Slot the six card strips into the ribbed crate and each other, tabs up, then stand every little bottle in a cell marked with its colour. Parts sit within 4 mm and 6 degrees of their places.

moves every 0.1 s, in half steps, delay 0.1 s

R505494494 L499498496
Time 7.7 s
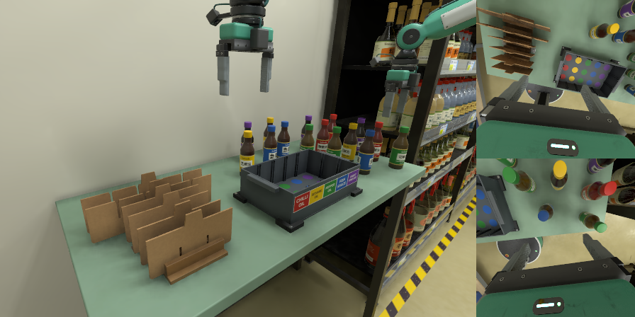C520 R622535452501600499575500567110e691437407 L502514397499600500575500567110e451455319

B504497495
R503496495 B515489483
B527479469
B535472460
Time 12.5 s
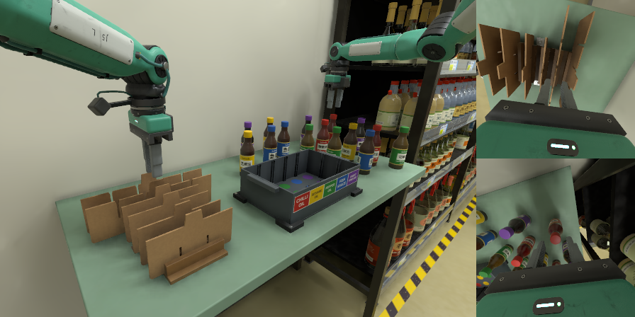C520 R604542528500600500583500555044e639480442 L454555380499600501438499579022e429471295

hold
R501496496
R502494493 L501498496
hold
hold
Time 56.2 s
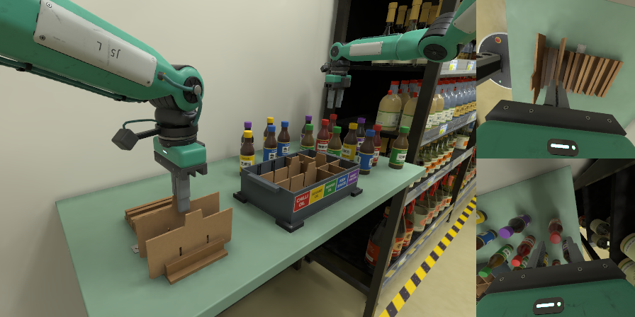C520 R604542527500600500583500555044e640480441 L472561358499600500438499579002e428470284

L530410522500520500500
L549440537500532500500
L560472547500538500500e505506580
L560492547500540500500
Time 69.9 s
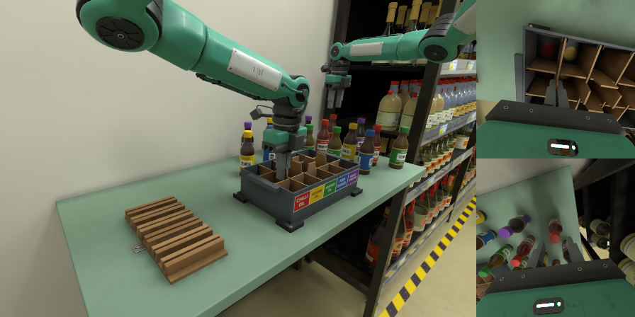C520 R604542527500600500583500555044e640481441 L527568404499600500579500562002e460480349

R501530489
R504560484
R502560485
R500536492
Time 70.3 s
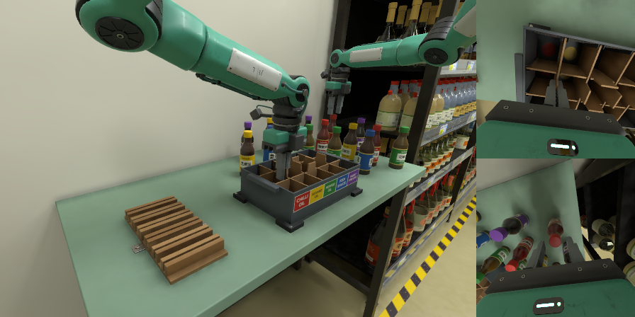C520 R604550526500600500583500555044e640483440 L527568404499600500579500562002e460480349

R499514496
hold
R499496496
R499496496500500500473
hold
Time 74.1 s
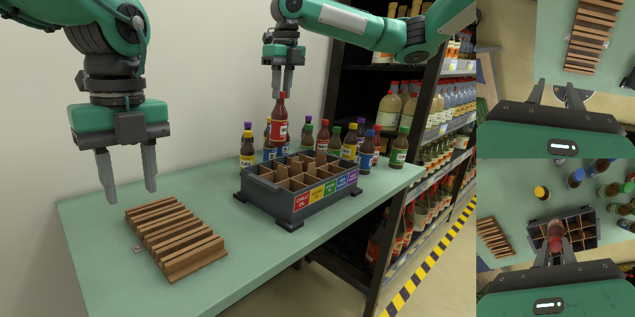C520 R528522428501600500583499555026e620482441 L460544335500600500579500562044e425445262

R438520414
R446516425
R457512442
R478506469
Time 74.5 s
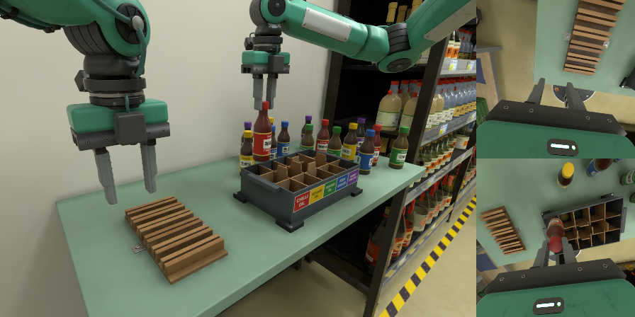C520 R515527412501600500583500555026e605488435 L460544335500600500579500562044e425445262

R495500489
hold
hold
hold
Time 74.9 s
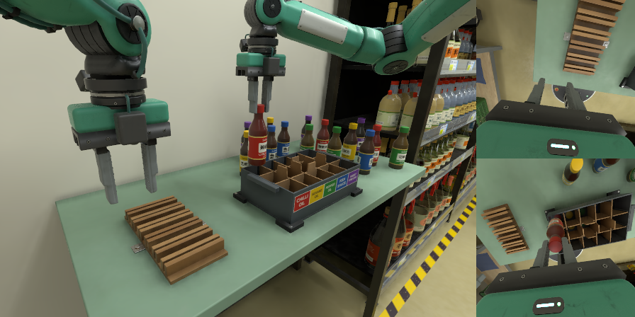C520 R513528409500600500583500555026e601489433 L460544335500600500579500562044e425445262

hold
hold
R502498501 L504498501
hold
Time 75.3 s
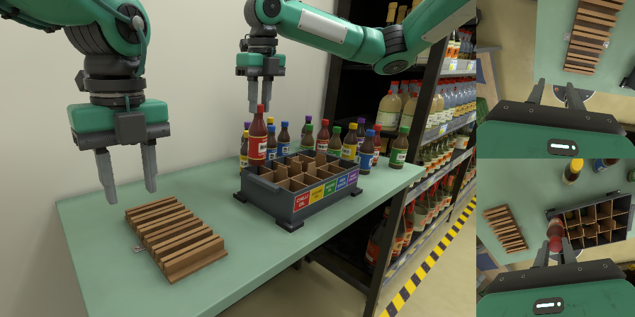C520 R513528409500600500583500555026e601489433 L460544335500600500579500562044e425445262

hold
hold
R504496499
R510498499
R519500501502500501500
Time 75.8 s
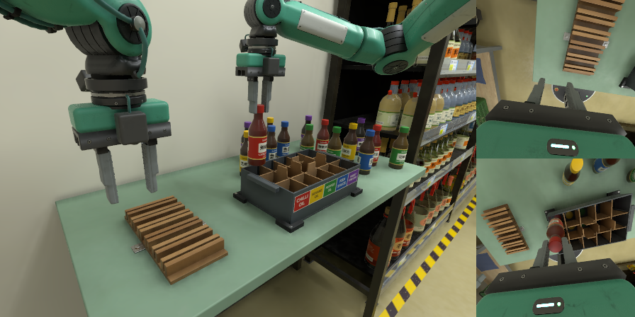C520 R513528409500600500583500555026e601489433 L460544335500600500579500562044e424445262

R521524502
R515566502
R506598500e516528483
R502608499e511530480
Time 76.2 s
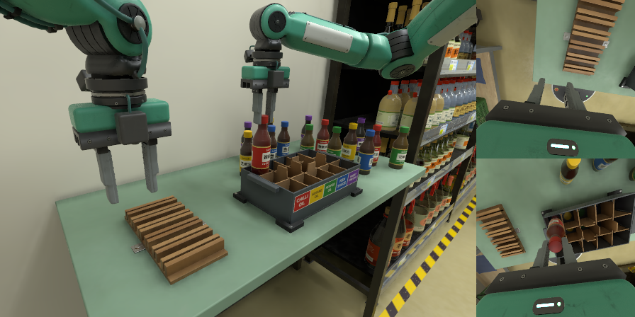C520 R516537410500600501583500555026e605492432 L460544335500600500579500562044e424445262

R502588499e507524481
R504552499
R502518499501500502518
hold
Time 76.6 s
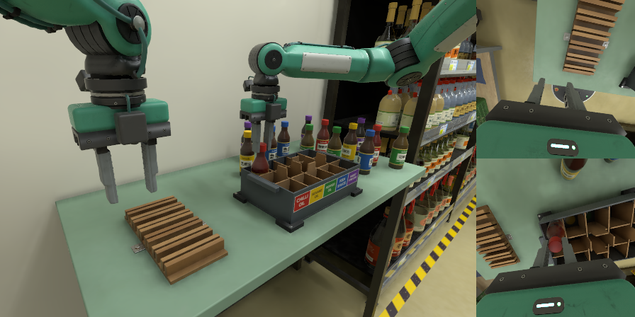C520 R516553410500600501583500555026e607497429 L460544335500600500579500562044e424445262

hold
hold
hold
hold
R504474499
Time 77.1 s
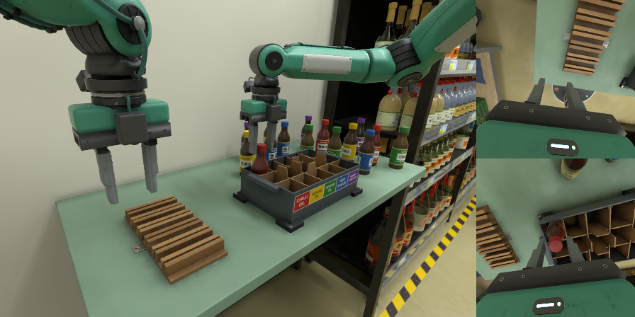C520 R516553410499600501583500555044e607497429 L460544335500600500579500562044e424445262

R502450501
R500440508
R500452521
R496480549
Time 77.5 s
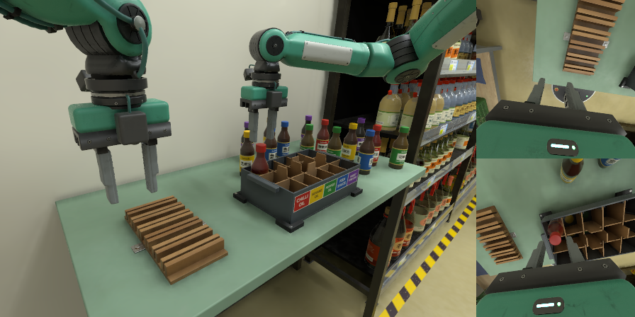C520 R516544411499600501583500555044e607495430 L460544335500600500579500562044e424445262

R490506578
R487512596
R487508600
R487504602500500500500e482470518
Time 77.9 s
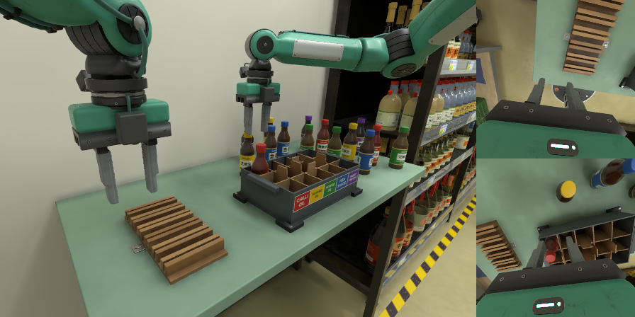C520 R513545427500600500583500555044e606491433 L460544335500600500579500562044e424445262

R488504600
R491504586
R493502565500500500500
R496500537
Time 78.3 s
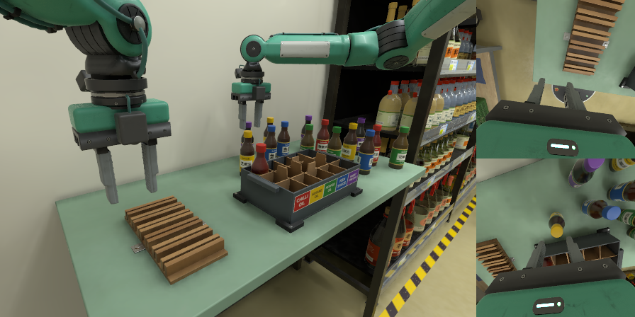C520 R510546446500600500583500555044e603486436 L460544335500600500579500562044e424445262

hold
hold
hold
R503518497
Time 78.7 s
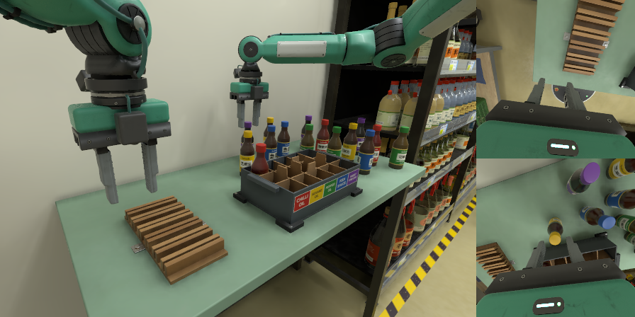C520 R509546449500600500583500555044e601485436 L460544335500600500579500562044e424445262

R502538493
R502542493
R501530498
R502516499
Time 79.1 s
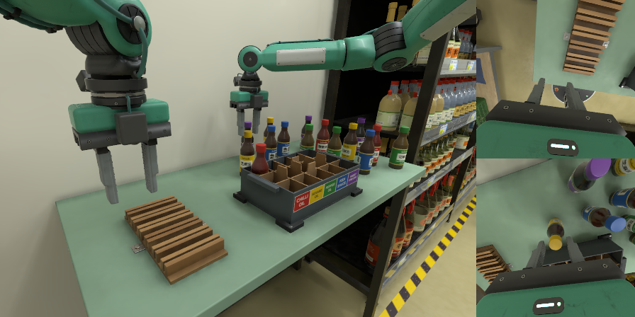C520 R509553449500600500583500555044e601487435 L460544335500600500579500562044e424445262

R504506499
hold
R504498499500500500473
hold
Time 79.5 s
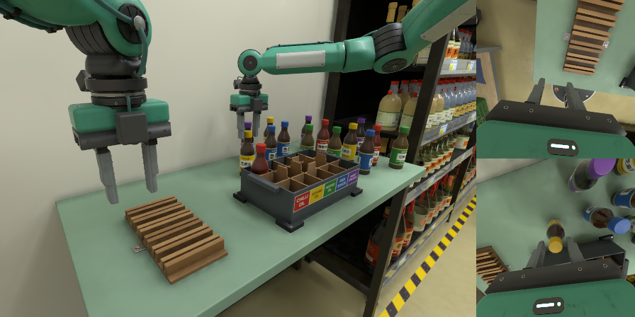C520 R509554449500600500583500555040e601488434 L460544335500600500579500562044e424445262

R502498499
hold
hold
hold
R508472491
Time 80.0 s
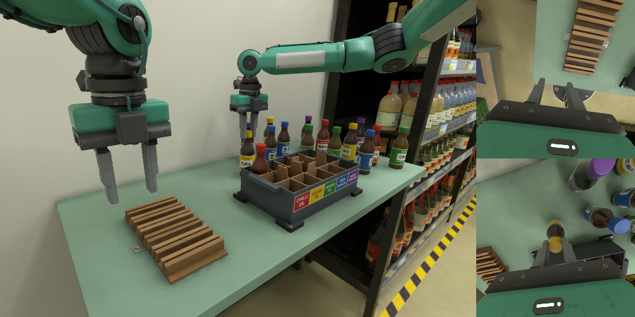C520 R509554449501600500583500555026e600488434 L460544335500600500579500562044e424445262

R513442481
R519414467e525476522
R528402454
R533400444 L503498497
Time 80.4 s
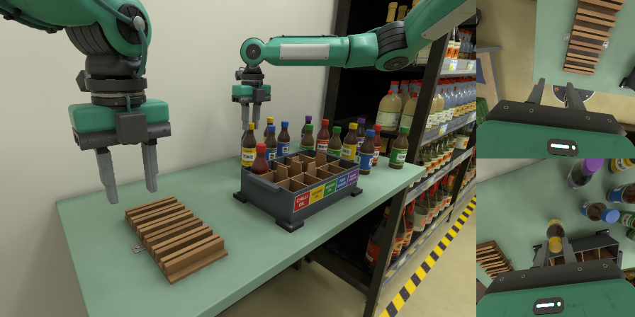C520 R511545445500600500583500555026e604486436 L460544335500600500579500562044e424445262

R538408438
R544428424
R549450414
R550472418e529508500
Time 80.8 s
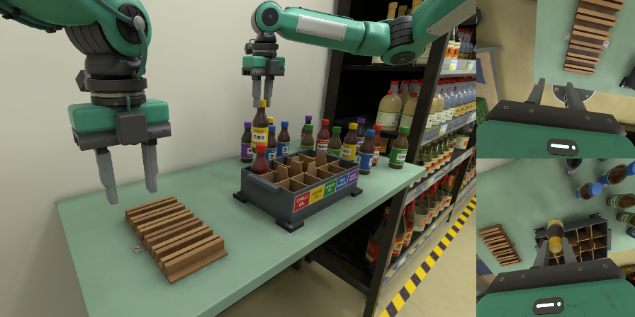C520 R518527432500600500583500555026e610483439 L460544335500600500579500562044e425445262

R542484433
R526492461
R510496484
hold
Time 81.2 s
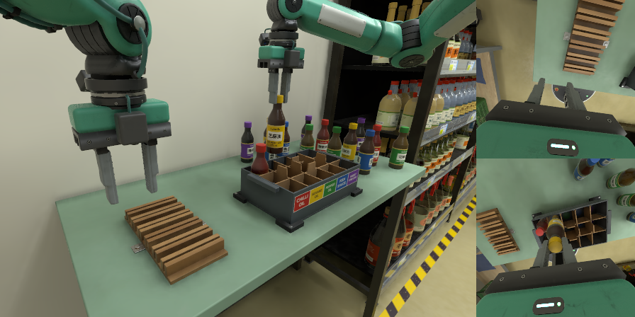C520 R526523419500600500583500555026e615485439 L460544335500600500579500562044e425445262

hold
R503508495
R504524493
R505548494
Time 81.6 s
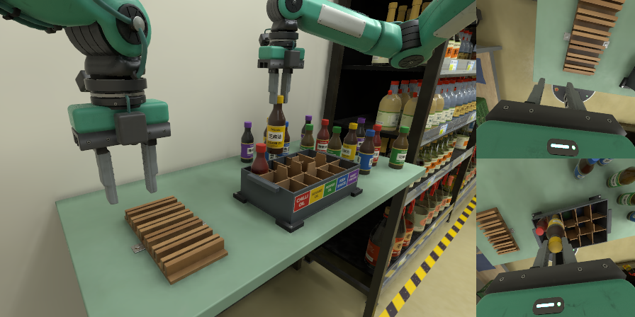C520 R526524419500600500583500555026e615486439 L460544335500600500579500562044e424445262

R502566499
R502578499
R502580499
R504580499
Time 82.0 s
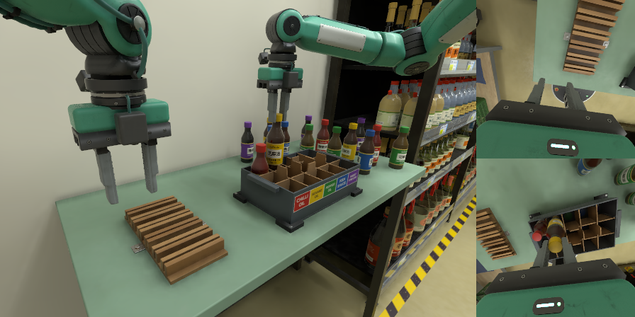C520 R526537418500600500583500555026e617490436 L460544335500600500579500562044e425445262

R504572499
R504552499
R504530499501500502518e499504498
Re499498502
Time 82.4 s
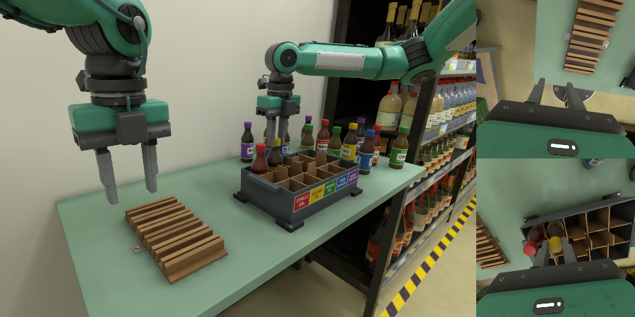C520 R526552418500600500583500555026e618496432 L460544335500600500579500562044e425445262

hold
hold
hold
hold
R502474499
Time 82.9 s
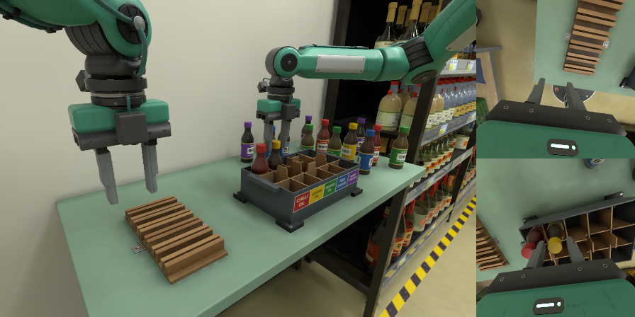C520 R526554418500600500583500555044e618496432 L460544335500600500579500562044e425445262

R502448501
R503432511
R507438523
R509472552
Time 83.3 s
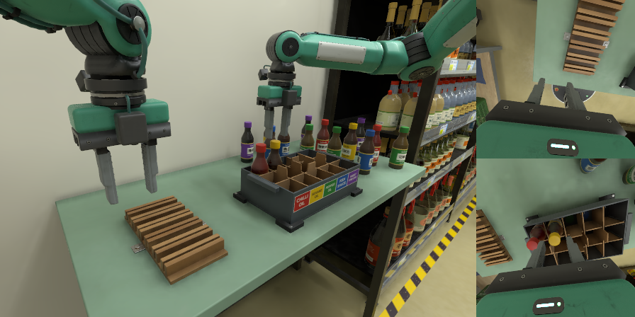C520 R526544420499600500583500555044e618493434 L460544335500600500579500562044e425445262

R511510576
R512522595
R514510600
R512502603e503472518
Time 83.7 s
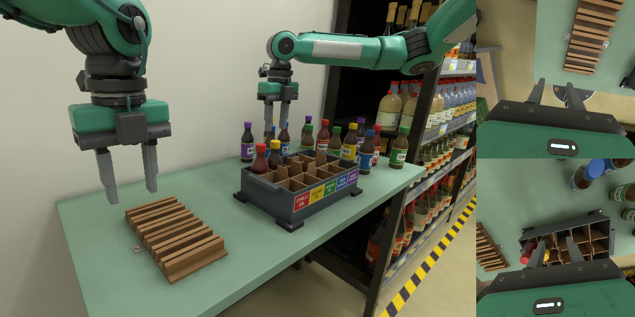C520 R528544436500600500583500555044e621489437 L460544335500600500579500562044e424445262

R514502602
R514502602
R513502598
R511502584
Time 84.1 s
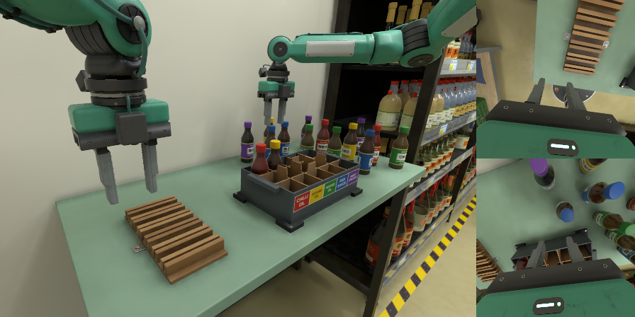C520 R530545457500600499583500555044e622484440 L460544335500600500579500562044e425445262

R509504564
R507504536
hold
hold
